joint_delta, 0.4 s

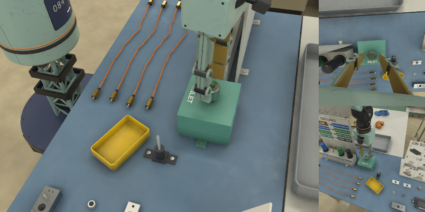R joints 24 41 108 0 31 167, 706 -306 134, -1 0 -100, -20 -98 0, 64. Torso joints 165. Camera 785 -800 646, -25 59 -76, 95 30 -7

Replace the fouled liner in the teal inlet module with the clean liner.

R500512504500481500500
